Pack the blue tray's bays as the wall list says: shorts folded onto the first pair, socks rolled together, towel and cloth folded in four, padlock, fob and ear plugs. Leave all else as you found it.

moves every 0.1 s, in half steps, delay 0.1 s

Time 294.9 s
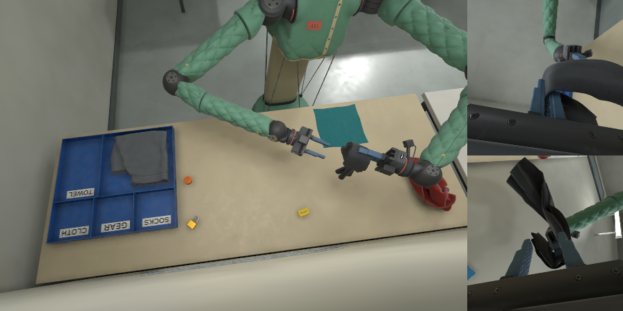C568 R588732345590502457543474587044e430724434 L605705334410507544506600497004e732688411

hold
hold
hold
hold
hold
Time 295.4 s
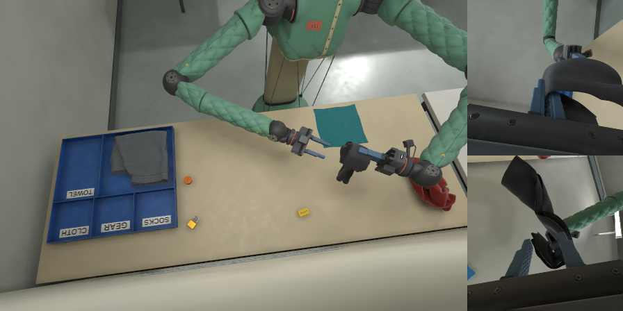C568 R588732345590502457543474587044e430724434 L605705334410507544506600497004e732688411

hold
hold
hold
hold
hold
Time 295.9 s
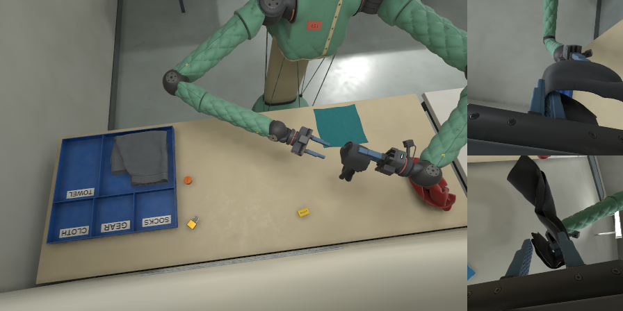C568 R588732345590502457543474587044e430724434 L605705334410507544506600497004e732688411

hold
hold
hold
hold
hold
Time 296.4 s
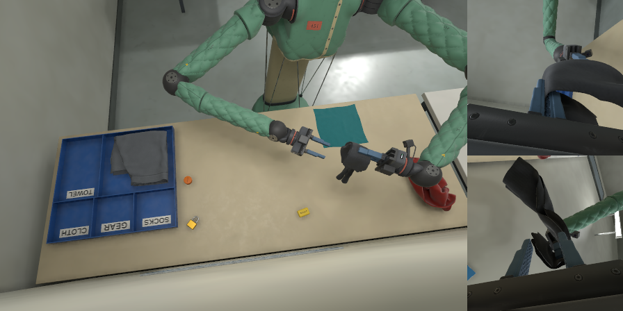C568 R588732345590502457543474587044e430724434 L605705334410507544506600497004e732688411

R504496504471500515500
R504496504439500528500
R504498504427498535500
R504498504427498537500
R504496504425498537500
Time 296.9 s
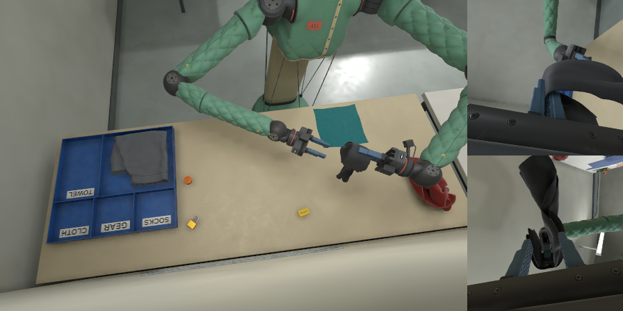C568 R588732345590502456543514589044e430725434 L605705334410507544506600497004e732688411

R504498506429498535500
R502498504429498535500
R502498504429496535500
R502496502427496537500
R502496502427498535500
